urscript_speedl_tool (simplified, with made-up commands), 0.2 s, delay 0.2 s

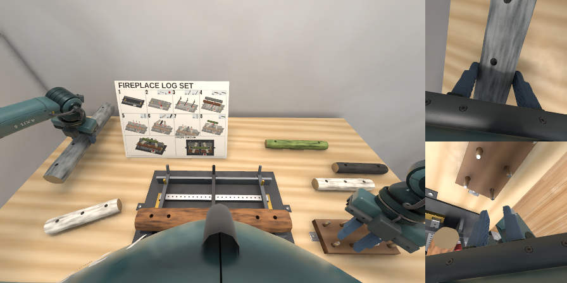R 328 434 94, -22 95 -21, 69 0 -72, 24. L -500 434 438, -38 91 20, 92 38 1, 54. Base. Head 2 46. Camera 527, 0 72 70, 100 0 0

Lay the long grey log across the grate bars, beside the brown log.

right: speedl(in_tool([0.000, 0.000, 0.000, 0.00, 0.00, 0.00]), a=5)
right: rq_move(200)
left: speedl(in_tool([-0.119, 0.010, -0.242, 0.14, 0.13, -0.14]), a=5)
left: rq_move(151)
set_base([0.000, 0.000, 0.00])
set_head([0.00, 0.00])
